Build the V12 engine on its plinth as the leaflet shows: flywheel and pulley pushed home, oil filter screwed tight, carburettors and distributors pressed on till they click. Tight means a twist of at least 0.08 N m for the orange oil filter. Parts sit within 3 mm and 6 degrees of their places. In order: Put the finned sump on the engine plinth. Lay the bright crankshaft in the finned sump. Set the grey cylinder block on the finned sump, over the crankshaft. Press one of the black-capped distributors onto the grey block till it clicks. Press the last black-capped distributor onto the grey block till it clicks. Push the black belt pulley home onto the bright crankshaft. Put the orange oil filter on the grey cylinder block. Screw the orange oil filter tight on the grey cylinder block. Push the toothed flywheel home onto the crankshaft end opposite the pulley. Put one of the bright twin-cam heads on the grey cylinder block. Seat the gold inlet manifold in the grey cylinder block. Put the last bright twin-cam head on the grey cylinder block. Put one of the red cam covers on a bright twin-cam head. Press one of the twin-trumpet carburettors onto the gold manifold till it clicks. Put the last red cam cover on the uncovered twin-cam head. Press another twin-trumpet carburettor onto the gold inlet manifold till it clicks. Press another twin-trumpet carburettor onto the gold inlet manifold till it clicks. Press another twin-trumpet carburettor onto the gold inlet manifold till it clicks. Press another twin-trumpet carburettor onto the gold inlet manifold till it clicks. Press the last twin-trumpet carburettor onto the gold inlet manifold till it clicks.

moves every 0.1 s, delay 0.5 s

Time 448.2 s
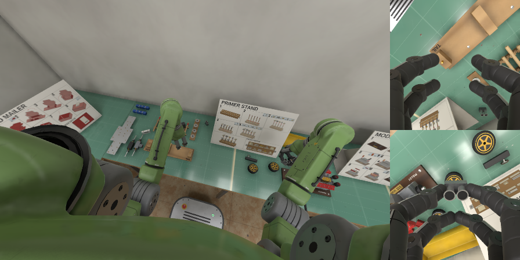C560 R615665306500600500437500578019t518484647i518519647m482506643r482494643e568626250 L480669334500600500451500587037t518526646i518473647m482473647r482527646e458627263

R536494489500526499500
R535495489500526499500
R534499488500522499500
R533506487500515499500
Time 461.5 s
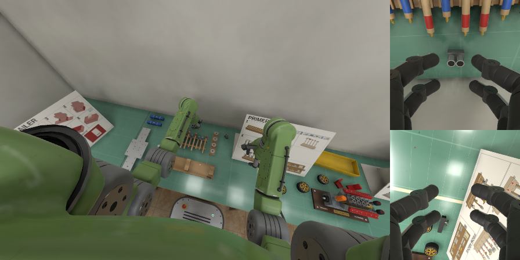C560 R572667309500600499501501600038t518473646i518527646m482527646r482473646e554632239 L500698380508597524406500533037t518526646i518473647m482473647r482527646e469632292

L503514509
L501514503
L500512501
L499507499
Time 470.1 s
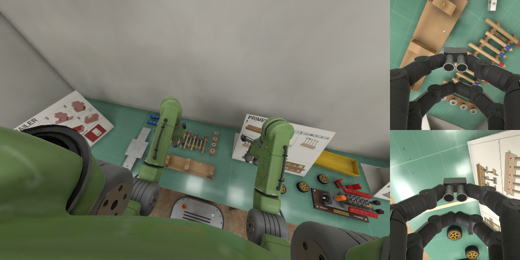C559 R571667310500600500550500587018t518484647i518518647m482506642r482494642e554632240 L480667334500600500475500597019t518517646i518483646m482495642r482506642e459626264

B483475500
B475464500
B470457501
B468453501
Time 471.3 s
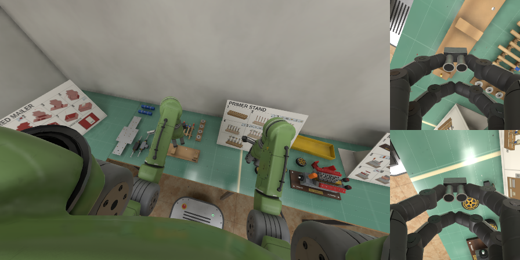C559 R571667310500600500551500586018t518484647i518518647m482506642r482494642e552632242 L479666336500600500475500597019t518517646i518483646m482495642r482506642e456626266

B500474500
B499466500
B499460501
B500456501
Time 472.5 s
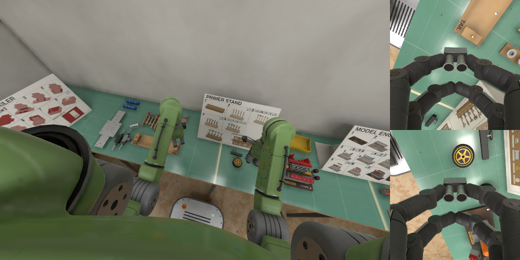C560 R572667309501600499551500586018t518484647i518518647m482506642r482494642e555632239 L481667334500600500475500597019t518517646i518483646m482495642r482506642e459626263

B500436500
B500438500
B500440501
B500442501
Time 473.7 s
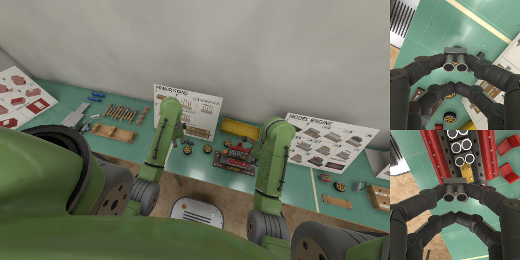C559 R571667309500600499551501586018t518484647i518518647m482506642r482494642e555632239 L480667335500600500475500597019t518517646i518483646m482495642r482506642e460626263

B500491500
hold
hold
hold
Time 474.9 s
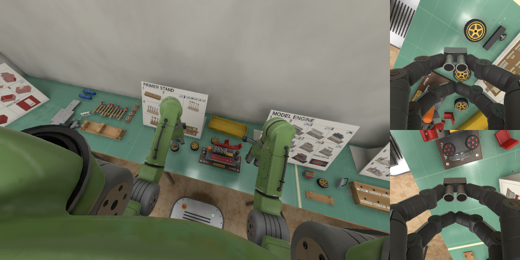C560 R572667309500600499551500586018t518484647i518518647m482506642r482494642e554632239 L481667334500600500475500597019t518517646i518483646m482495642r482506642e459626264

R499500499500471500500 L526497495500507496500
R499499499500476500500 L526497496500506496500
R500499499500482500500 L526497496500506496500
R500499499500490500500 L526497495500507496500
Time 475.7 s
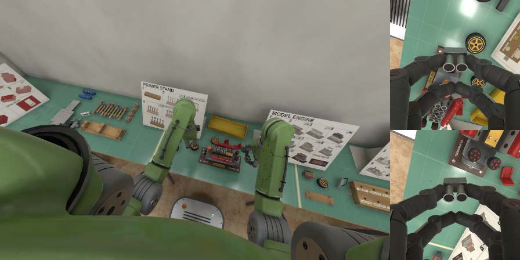C560 R571667309501600499483501599018t518483647i518518647m482506642r482494642e554629238 L499665332509600500492500600019t518517646i518483646m482495642r482506642e461625266

L526497495500507496500
L526497495500507496500
R500499499 L526497496500507496500
L526497496500507496500
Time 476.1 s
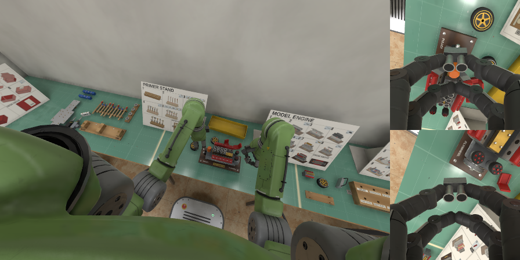C560 R571667309501600499474501597018t518484647i518518647m482506642r482494642e553629238 L512664329514599499504501600019t518517646i518483646m482495642r482506642e464625269

L525497496500507496500
L525498495499506496500
L525499495499506497500
L525503493
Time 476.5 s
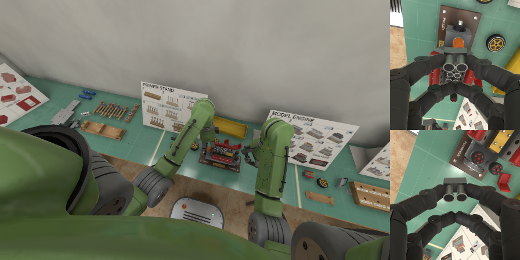C560 R571667309501600499475501597018t518483647i518518647m482506642r482494642e553629238 L524663328519598497515501599019t518517646i518483646m482495642r482506642e468625272

L524506492
L523508491
L523508492
L518514493
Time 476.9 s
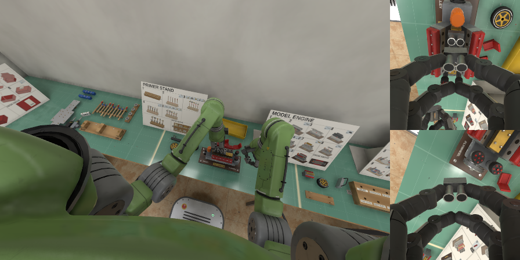C560 R571667309501600499475501597018t518484647i518518647m482506642r482494642e553629238 L535662326524597493524501597019t518517646i518483646m482495642r482506642e473624275

L512521495
L505523497
L501519498
L499511499
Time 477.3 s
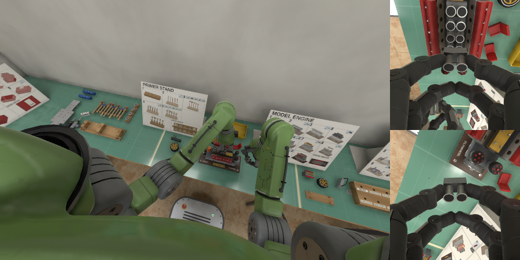C560 R571667309501600499475501597018t518484647i518518647m482506642r482494642e553629238 L546665323524597493526501596019t518517646i518483646m482495642r482506642e477625277

L498503499501500499500
hold
hold
hold
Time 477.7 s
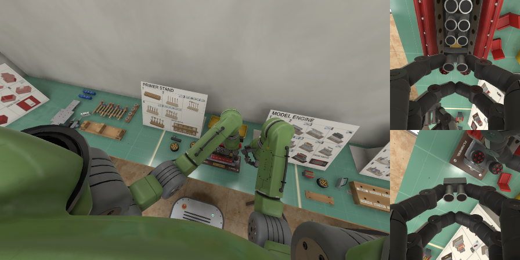C560 R571667309501600499475501597018t518484647i518518647m482506642r482494642e553629238 L551673321524597493526501596019t518517646i518483646m482495642r482506642e478627276

hold
L499500500
L499499501
L499499500
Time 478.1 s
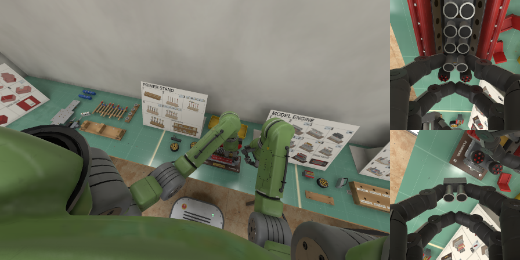C560 R571667309501600499475501597018t518484647i518518647m482506642r482494642e553629238 L551676321525597493526500596019t518517646i518483646m482495642r482506642e478629276

hold
hold
hold
L499500499
L500502499500501500500
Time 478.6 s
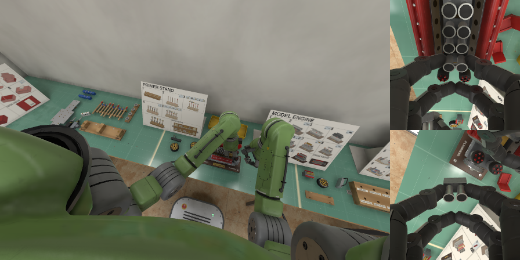C560 R571667309501600499475501597018t518484647i518518647m482506642r482494642e553629238 L551676321525597493526500596019t518517646i518483646m482495642r482506642e478629276

L500504499
L499505499
L499505499
L499504499t500483493i500522491m500510495
L499504499
hold
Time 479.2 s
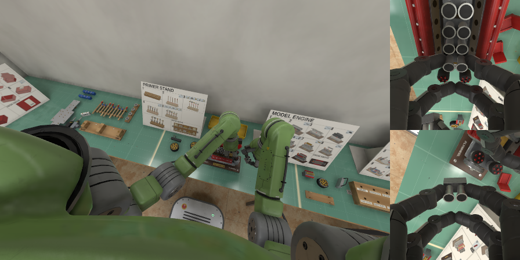C560 R571667309501600499475501597018t518484647i518518647m482506642r482494642e553629238 L551677321525597493527500596019t518517646i518483646m482495642r482506642e478629276

hold
L498504499
L498507499
L498508499
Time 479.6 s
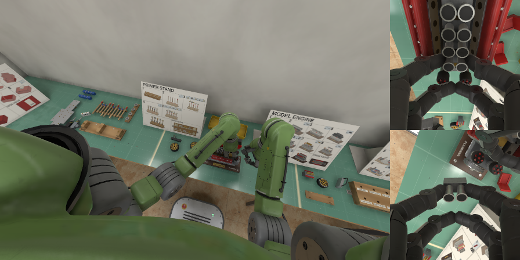C560 R571667309501600499475501597018t518484647i518518647m482506642r482494642e553629238 L551679321524597493527500596019t518517646i518483646m482495642r482506642e478629276

L498510499
L498511499
L498512499t500485494i500524490
hold
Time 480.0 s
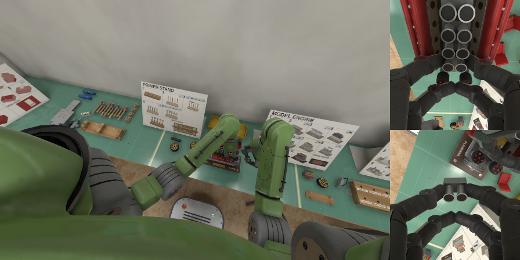C559 R571667309501600500475501597018t518484647i518518647m482506642r482494642e553629238 L551679322525597493527500596018t518516646i518482646m482495642r482506642e478630276

L498510498
L498505499
L498500499
L498500499
L498500499
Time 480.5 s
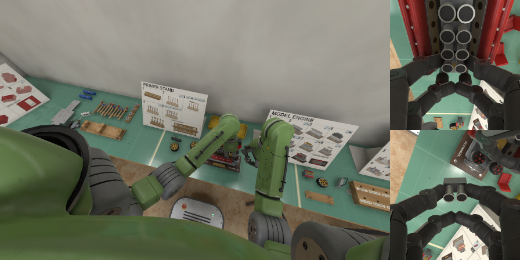C559 R571667309501600500475501597018t518484647i518518647m482506642r482494642e554629239 L551680322525597494527499596018t518516645i518482645m482495642r482506642e478630277

hold
hold
Lt500492497i500513496m500505498r500495498
Lt500499500i500499500m500501500r500499500
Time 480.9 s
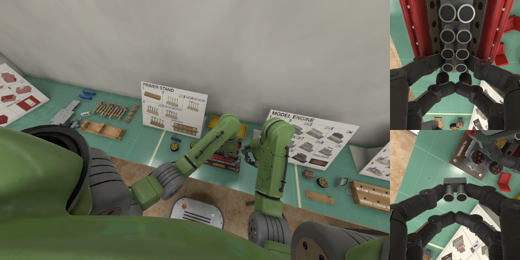C560 R571667309501600499475501597018t518484647i518518647m482506642r482494642e553629238 L551679321524597493527500596018t518516646i518482646m482495642r482506642e478630276

Lt500501500m500499500r500501500
Lt500501500i500498500m500498500r500502500
Lt500502500i500498500m500498500r500502500
Lt500502500i500498500m500497500r500502500
Lt500504500i500496500m500496500r500503500
Li500497500m500497500r500503500
Li500499499m500497500r500503500
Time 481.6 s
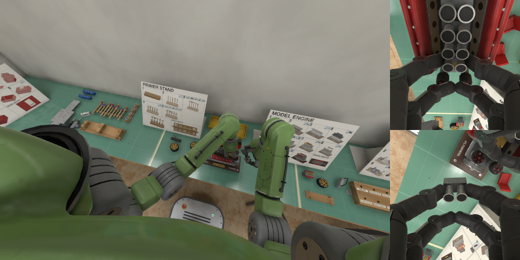C560 R571667309501600499475501597018t518483647i518518647m482506642r482494642e553629238 L551679321524597493527500596023t518518646i518480646m482493643r482508643e478630276

Li500501500m500491502r500508502
L498492499i500501500m500490503r500509503
L494478500i500500501m500490503r500509503
L484472502500499501500r500506502
L470475505500497503500m500496501r500504501
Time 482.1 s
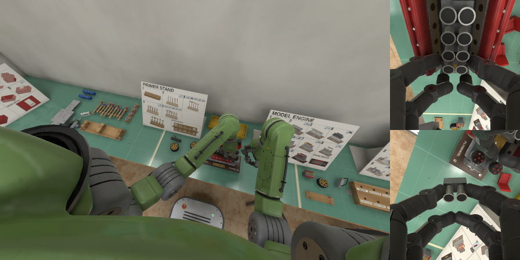C560 R571667309501600499475501597018t518484647i518518647m482506642r482494642e553629238 L551679321524597493527500596030t518522646i518476646m482490643r482511643e478630276

L458483507501495505500t500501501
L452489508501495505500
R492499503501506497500 L449495507501495506500
R481500511502516492500e497499504 L448498508501494506500e490500494
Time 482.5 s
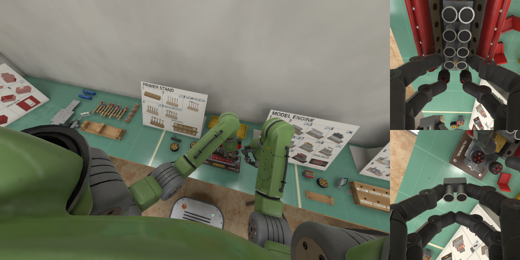C560 R571667309501600499475501597018t518484647i518518647m482506642r482494642e553629238 L549673322525597493527500596030t518523646i518477646m482480645r482520646e476628275

R472500517501525487500 L448499508500494506500e485500490
R466500521500530485500 L448500508500494506500
R469505520500528486500 L448501509501494506500
R478513514500520490500 L449501509501495507500
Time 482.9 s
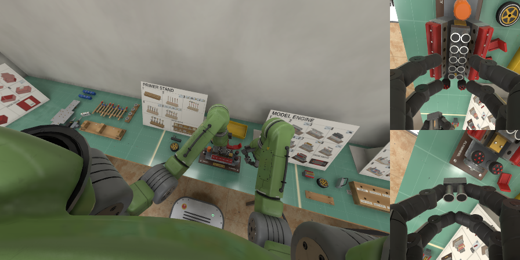C560 R571667309501600500476501597018t518483647i518518647m482506642r482494642e553629238 L531667325519598496520500598031t518524647i518477647m482477646r482523646e468626271

R488518506500511495500 L450500508500495507500
R496520501 L452499506500495506500
R499515499 L459499505500495505500
R500507498 L467500504500496505500
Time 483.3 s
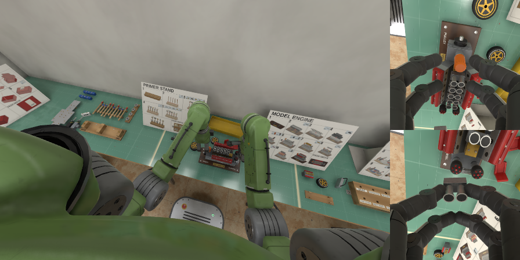C560 R560668317520598496513502599018t518484647i518518647m482506642r482494642e550629247 L509668329512599498512500599031t518524647i518477647m482477646r482523646e462627267

L478500503
L490500501501499502500
hold
hold
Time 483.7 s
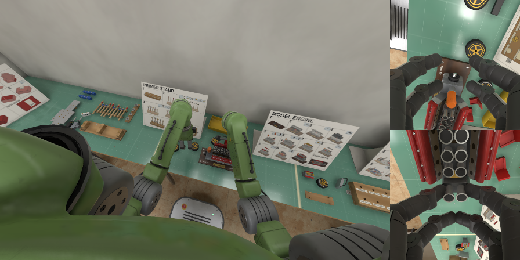C560 R556676319526596491528501596018t518484647i518518647m482506642r482494642e549633250 L488668333504600499504500600031t518524647i518477647m482477646r482523646e459626264

hold
hold
R500499499
hold
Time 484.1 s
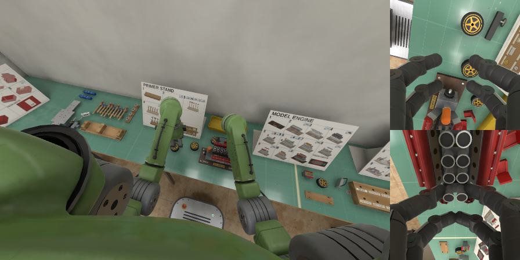C560 R555677320526596492527501596018t518484647i518518647m482506642r482494642e549633250 L481668335501600500501500600031t518524647i518477647m482477646r482523646e459627264

hold
hold
R500501499
R500503500
R499504500
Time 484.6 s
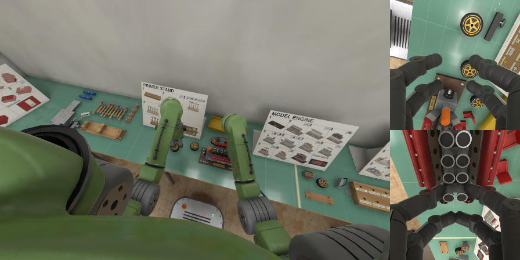C560 R555677320526596492527501596018t518484647i518518647m482506642r482494642e549633250 L481668335500600500501500600031t518524647i518477647m482477646r482523646e459627264

R499504499
R500504499
R500504499
R500499499
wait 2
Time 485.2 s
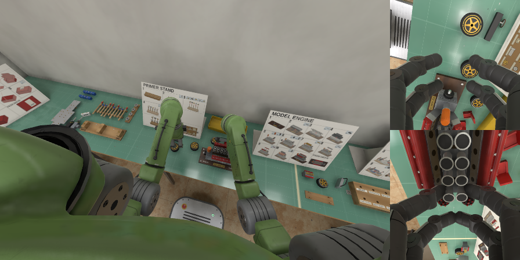C560 R555678320526596492527501596018t518484647i518518647m482506642r482494642e549634250 L481668335500600500501500600031t518524647i518477647m482477646r482523646e459627264

hold
hold
hold
R500500499
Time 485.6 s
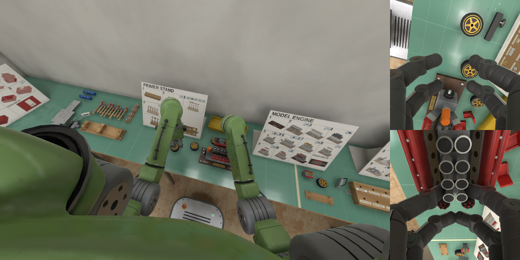C560 R555679320525596492527501596018t518483647i518518646m482506642r482494642e549634250 L481668335500600500501500600031t518524647i518477647m482477646r482523646e459627264

R500503499
R500505499
R500507499
R500509498
R501510498499501500500
R501510498
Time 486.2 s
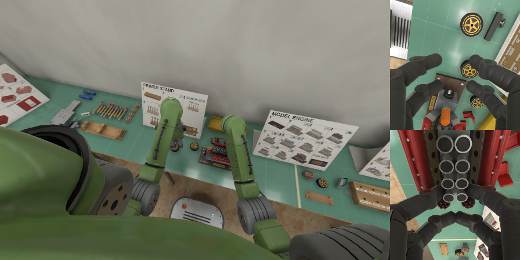C560 R555679320526596492527501596018t518483647i518518646m482506642r482494642e549634250 L481668335500600500501500600031t518524647i518477647m482477646r482523646e459627264

hold
R500509498
R500504498
R500499498
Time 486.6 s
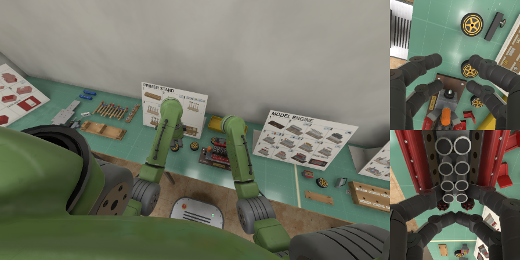C559 R555680321525596493527500596018t518483646i518518646m482506642r482494642e550635251 L481668335500600500501500600031t518524647i518477647m482477646r482523646e459627264

R500498498
hold
hold
hold
hold
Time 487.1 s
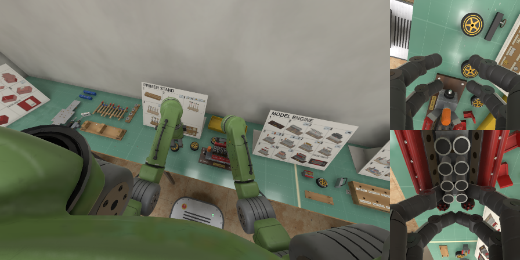C559 R555680321525597493528500596018t517483646i518517646m482506642r482494642e550635251 L481668335500600500501500600031t518524647i518477647m482477646r482523646e459627265

hold
Rt500513495i500481493m500492496r500509496
Rt500505499i500493498m500497499r500503499
Rt500499500i500501500m500501500r500499500
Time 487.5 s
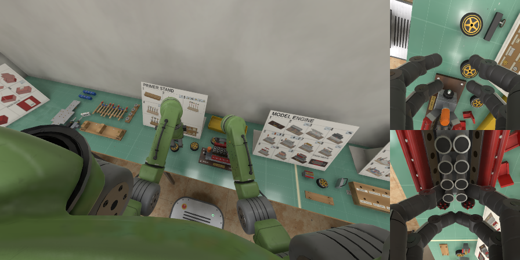C560 R555680320525596492528501596018t518483647i518518646m482506642r482494642e549634250 L481668334500600500501500600031t518524647i518477647m482477646r482523646e459627263

Rt500499500i500501500m500501500r500499500
R500500499t500498500i500502500m500502500r500498500
Rt500498500i500502500m500502500r500498500
Rt500494500i500505500m500508501r500492501
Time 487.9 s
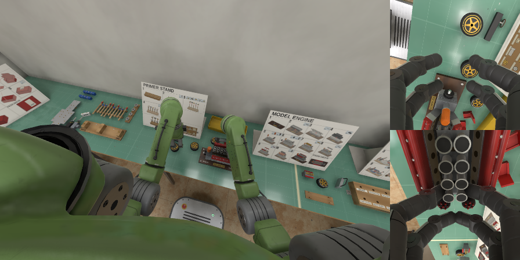C560 R555679320525596492528501596020t518483647i518518647m482506643r482494643e549634250 L481668335500600500501500600031t518524647i518477647m482477646r482523646e459627264

Rt500496499m500511502r500488502
Ri500502500m500512503r500488503
Rm500509503r500491503
R500497499m500506502
R499487500r500497501
R499477498501501501500t501500500r500498500
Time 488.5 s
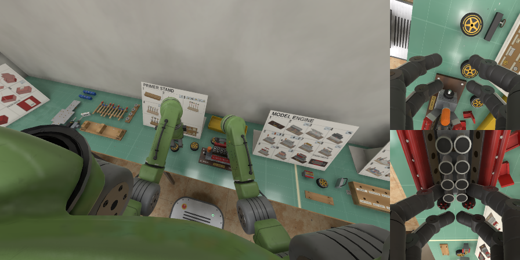C560 R555680320525596492528501596027t518479647i518522647m482510643r482491643e549635250 L481668335500600500501500600031t518524647i518477647m482477646r482523646e459627264

R511476491502505505500
R524481483503510510500m500501500
R532488479504513513500
R533493479505513512500
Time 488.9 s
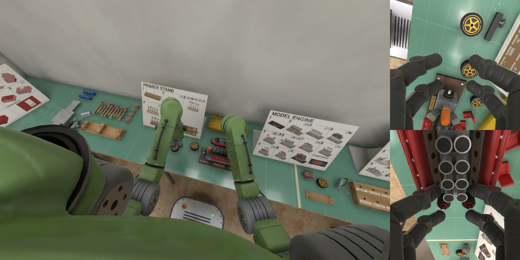C560 R555679320525596492528501596031t518477646i518524647m482522646r482478647e549633250 L481668335500600500501500600031t518524647i518477647m482477646r482523646e459627264

R528495482505511510500
R521497486503508507500
R511499493501504503500
R503499498
